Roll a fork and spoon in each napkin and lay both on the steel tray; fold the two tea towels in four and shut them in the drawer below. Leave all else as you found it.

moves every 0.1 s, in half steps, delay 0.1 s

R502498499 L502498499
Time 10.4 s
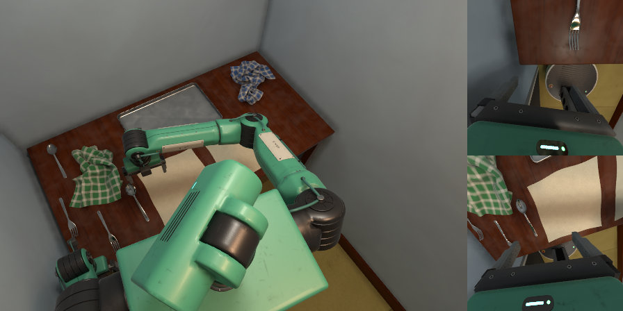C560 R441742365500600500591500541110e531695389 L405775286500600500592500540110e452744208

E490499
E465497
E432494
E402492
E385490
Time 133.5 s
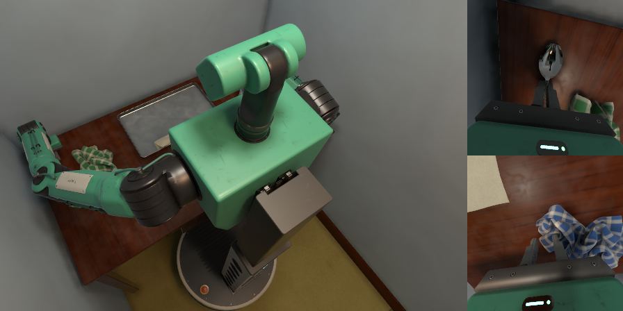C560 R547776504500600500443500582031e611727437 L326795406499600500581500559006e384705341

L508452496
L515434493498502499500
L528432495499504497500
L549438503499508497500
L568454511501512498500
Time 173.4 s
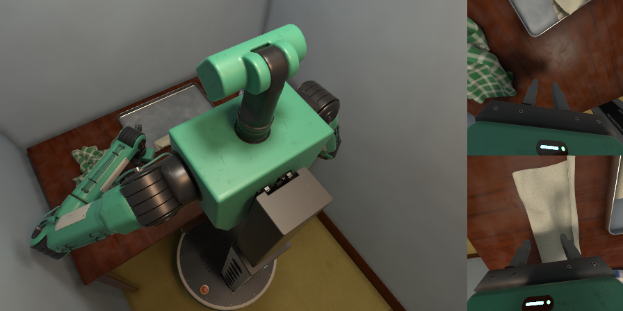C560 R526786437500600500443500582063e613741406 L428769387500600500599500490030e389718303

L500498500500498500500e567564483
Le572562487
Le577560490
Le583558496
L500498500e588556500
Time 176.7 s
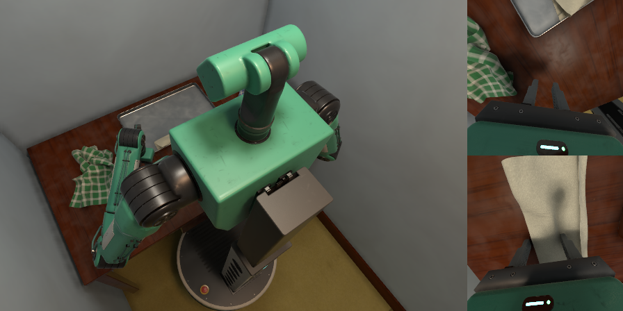C560 R526796437500600500443500582063e613741404 L428769387501600500600499490030e422743299

R501498498
hold
hold
hold
hold
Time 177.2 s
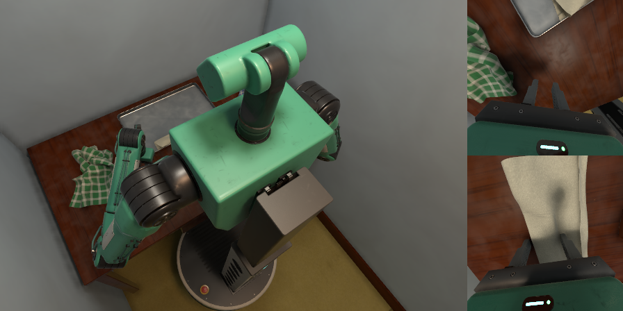C560 R526796437500600500443500582063e613741404 L428769387501600500600499490030e422743299

hold
R501500498500500500491
hold
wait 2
R501498498500500500492
hold
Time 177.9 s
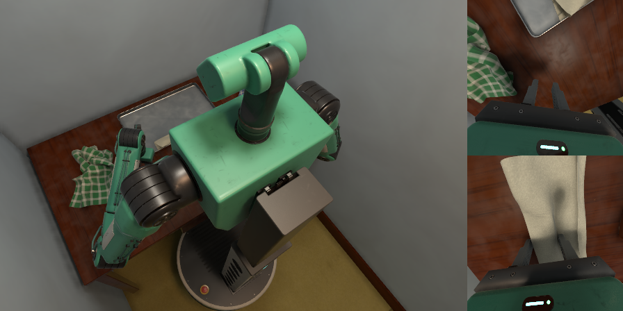C560 R526796437500600500443500582054e613741404 L428769387501600500600499490030e422743299

hold
hold
R500500500500500500490
R500500500500500500490
R501498498
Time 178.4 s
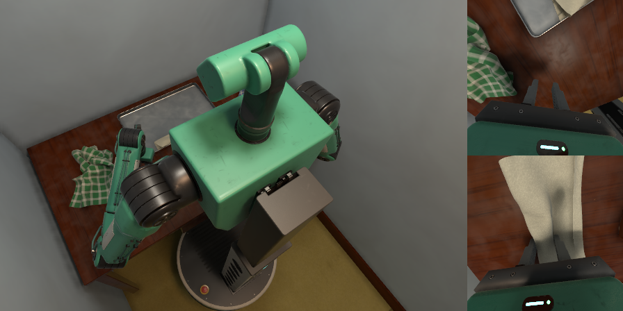C560 R526796437500600500443500582036e613741404 L428769387501600500600499490030e422743299

hold
R501500498502500501493
hold
hold
hold
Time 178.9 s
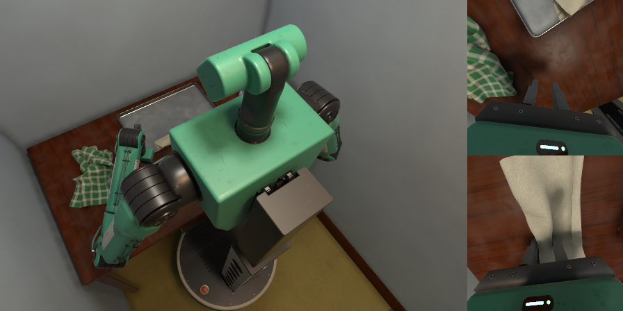C560 R526796437500600500443500582029e614741404 L428769387501600500600499490030e422743299

R501498498500500500491
hold
hold
hold
R501500498500500500493
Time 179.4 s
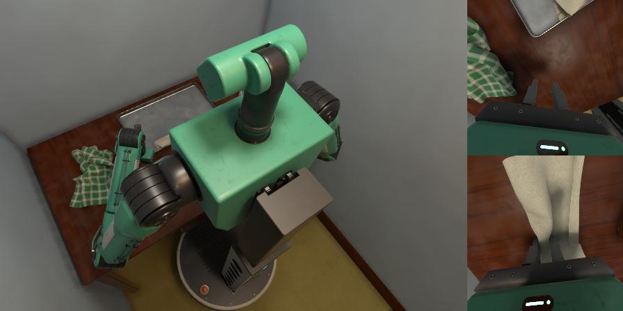C560 R526796437500600500443500582020e614741404 L428769387501600500600499490030e422743299

hold
R501498498500500500493
R501498498500500500493
hold
R500500500500500500495
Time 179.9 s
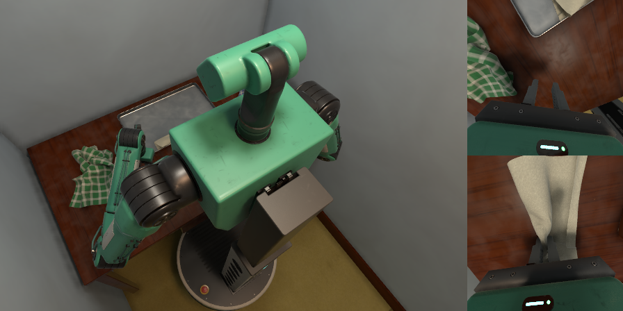C560 R526796437500600500443500582010e614741404 L428769387501600500600499490030e422743299

R500500500500500500495
hold
hold
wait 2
R498490499
R494480501
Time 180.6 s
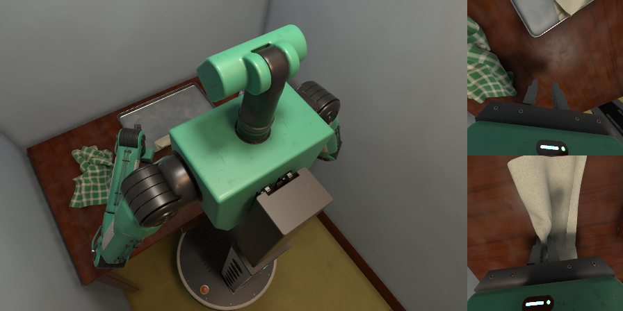C560 R526796437500600500443500582009e613741404 L428769387501600500600499490030e422743299

R489474502
R482472502
R477476498
R472484498
R469490493
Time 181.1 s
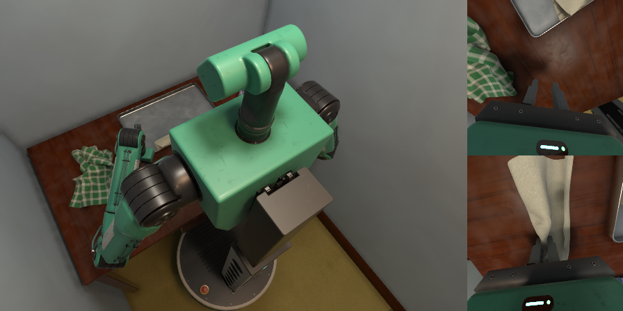C560 R522790437500600500443500582009e609743406 L428769387501600500600499490030e422743299

R462492491
R459492486
R456492486
R454494485
R454494485
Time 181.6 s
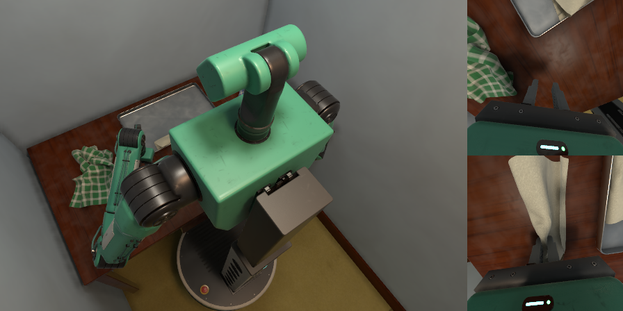C560 R513789435500600500443500582009e601746407 L428769387501600500600499490030e422743299

R457494485e453514497
R458494488e452514496
R460494487
R461492490
R461492490
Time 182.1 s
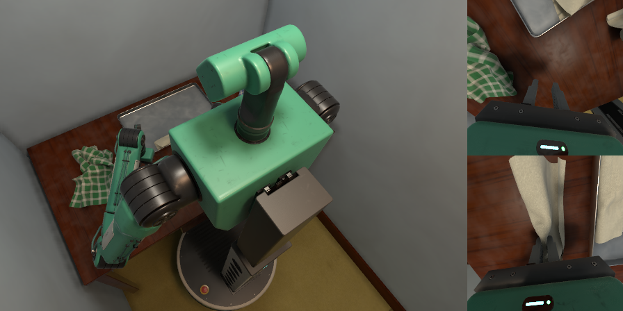C560 R501788432500600500443500582009e589749407 L428769387501600500600499490030e422743299

R461492490
R462492488
R462492488
R461492490
R461492490
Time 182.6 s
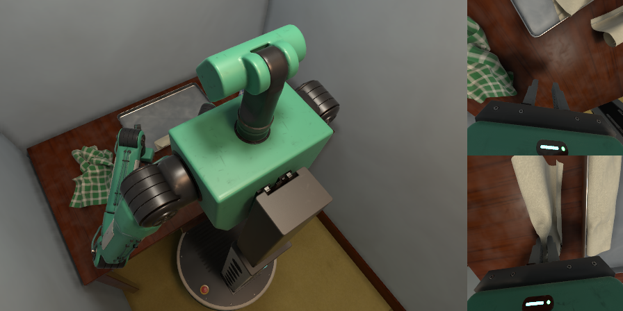C560 R490786429500600500443500582009e579751407 L427769387501600500600499490030e422743299

R460494487
R462494488
R471494492
R479494495
hold
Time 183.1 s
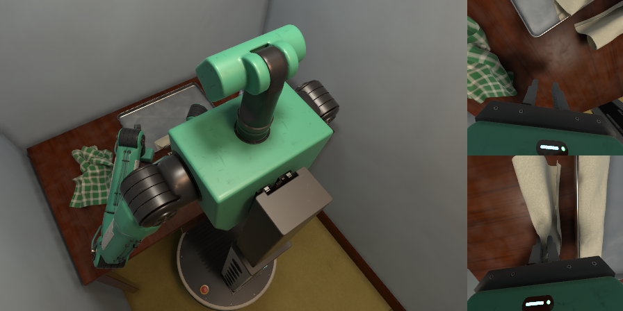C560 R480785427500600500443500582008e569751407 L427769387501600500600499490030e422743299

hold
hold
R501498498
hold
hold
hold
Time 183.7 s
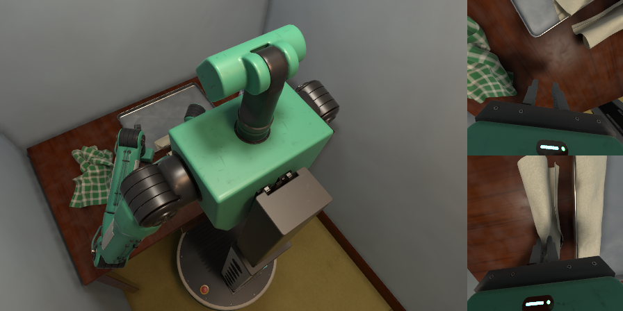C560 R479784427500600500443500582008e568751407 L427769387501600500600499490030e422743299

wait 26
R496494502
R488488506
R478482514498500499500
R470478518
R471480521
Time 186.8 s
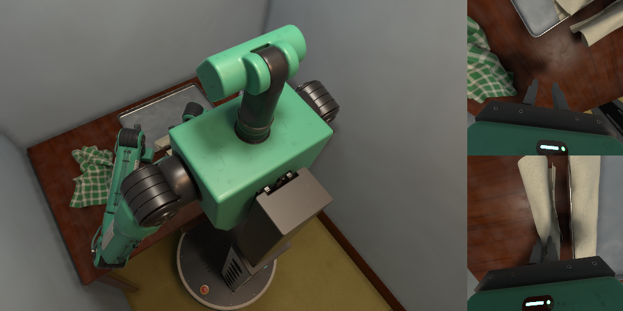C560 R475782429501600500443501582008e562751410 L428769387501600500600499490030e422743299

R472484522
R476488525
R475490529e471492514
R478494531e471492514
R477494533
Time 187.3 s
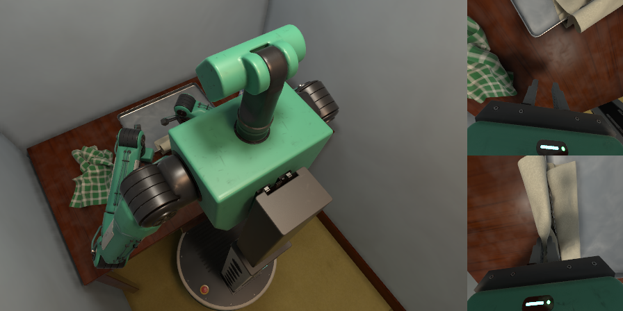C560 R468779436501600499443501582008e554748414 L427769387501600500600499490030e422743299

R477494533
R477494533
R477496533
R476496535
R476496535
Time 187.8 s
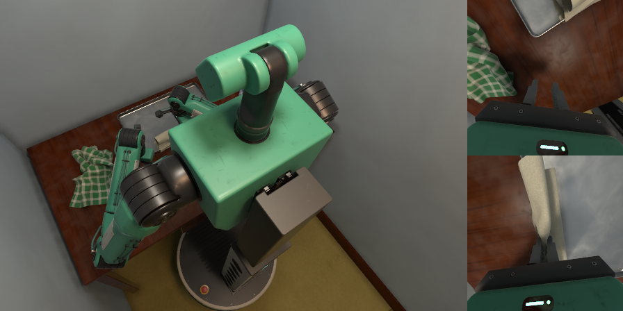C560 R462779444501600500443501582008e547745419 L427769387501600500600499490030e422743299

R477498533
R477498533501500503500
R479500534
R479504534
R480508532
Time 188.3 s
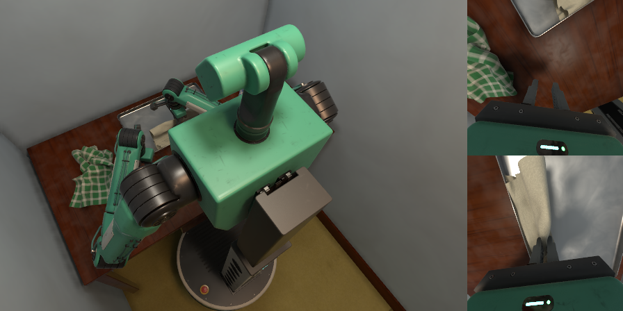C560 R455779454500600499443500582008e541742424 L427769387501600500600499490030e422743299

R480508532
R478508531
R478510531
R481512531
R482516529
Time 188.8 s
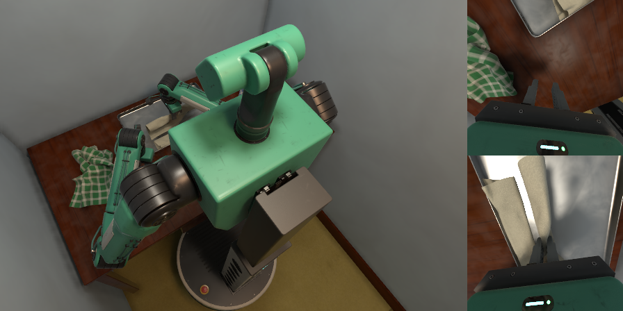C560 R449782462500600499443501582008e535737429 L427769387501600500600499490030e422743299

R482518529
R482520529
R482520529
R481516528
R482514529
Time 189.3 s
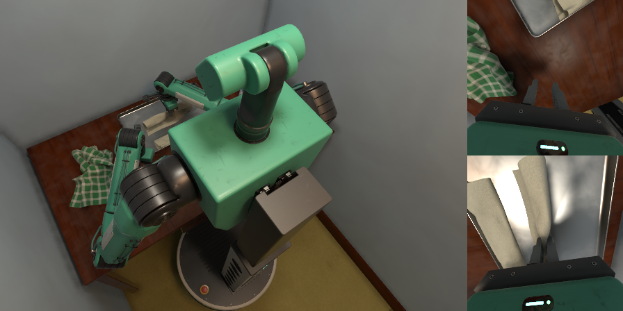C560 R444788470500600499443501582008e528732432 L427769387501600500600499490030e422743299

R486510524
R490506515
R495500507
hold
hold
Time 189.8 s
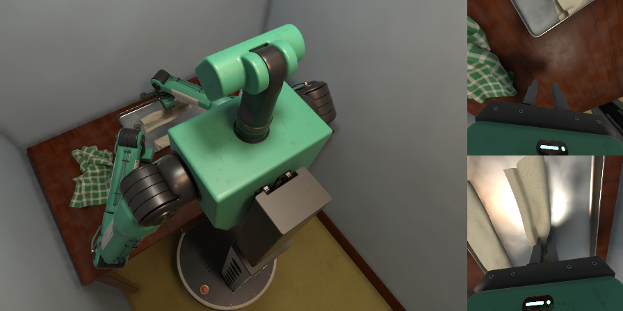C560 R440790474500600500443500582008e524729433 L427769387501600500600499490030e422743299

hold
hold
hold
R504498501
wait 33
R504500498
R506504495
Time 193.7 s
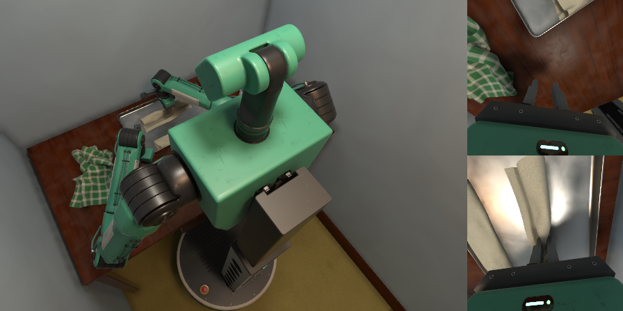C560 R441790475500600500443500582008e525729433 L427769387501600500600499490030e422743299

R507506493
R506506495
R506506495
R506508495
R503504495
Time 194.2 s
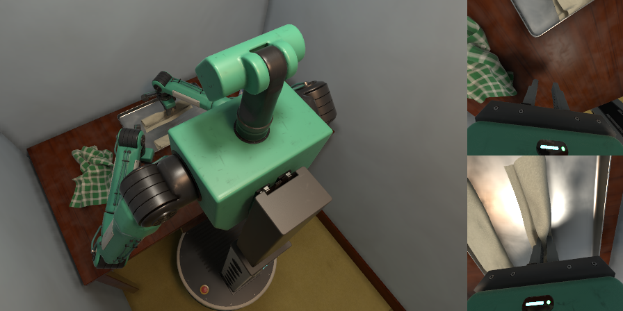C560 R442792473500600500443500582008e526730433 L427769387501600500600499490030e422743299

hold
hold
hold
hold
R504502498
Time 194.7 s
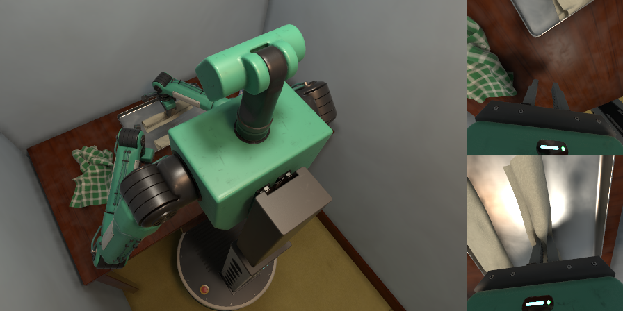C560 R442792473500600500443500582008e526731432 L427769387501600500600499490030e422743299

R504504498
R503506499
R503506499
R503506499
R503498499500500500500
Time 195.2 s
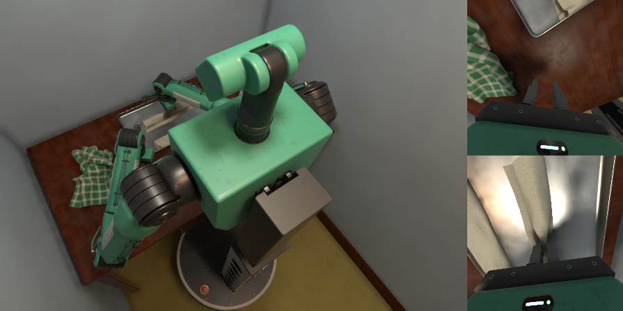C560 R442793473500600500443500582009e526731432 L427769387501600500600499490030e422743299

hold
hold
hold
hold
hold
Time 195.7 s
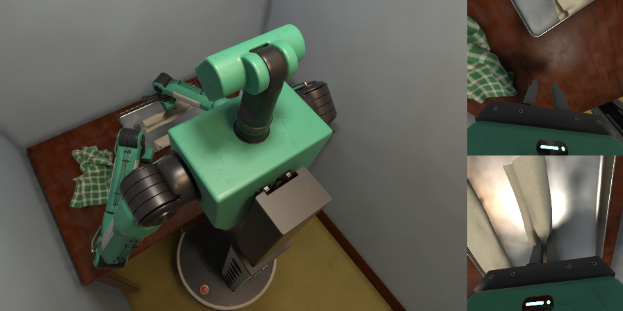C560 R442793473500600500443500582008e526731432 L427769387501600500600499490030e422743299

hold
R503496499500500500515
R504494498500500500529
R503490499
R503486499500500500505
R501480498
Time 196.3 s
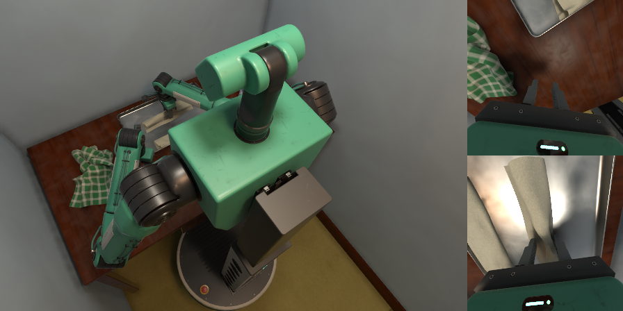C560 R442792473500600500443500582040e526731432 L427769387501600500600499490030e422743299

R501478498
R501476498
R503474499500500500503
R503476499
R503476499
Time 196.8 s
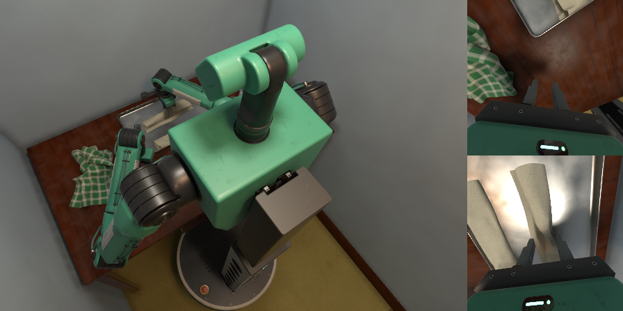C560 R442786473500600500443500582043e527731433 L427769387501600500600499490030e422743299

R504476498
R502478497
R503478495
R506478495
R506478495
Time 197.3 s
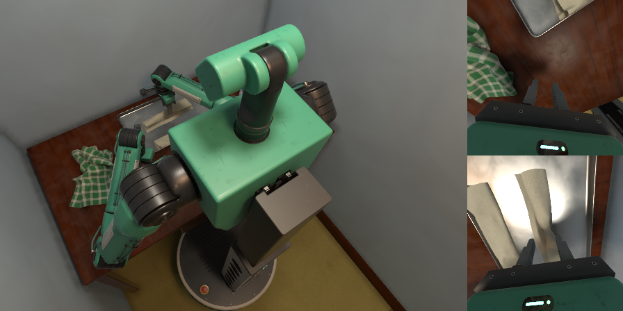C560 R442780472500600500443500582043e527731434 L427769387501600500600499490030e422743299

R506478495
R506478495
R507480493
R505486493
hold
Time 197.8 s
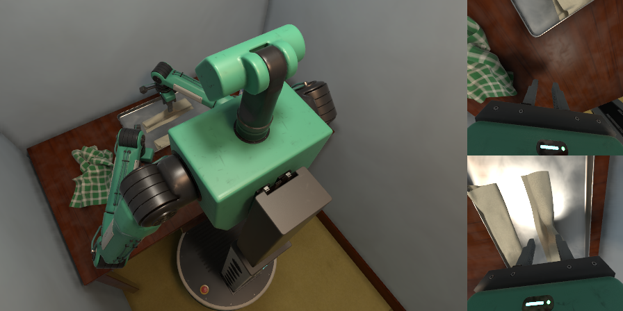C560 R443776471500600500443500582043e529731434 L427769387501600500600499490030e422743299

hold
hold
B500500503
B499502513
R503498500 B497503528
B495505543
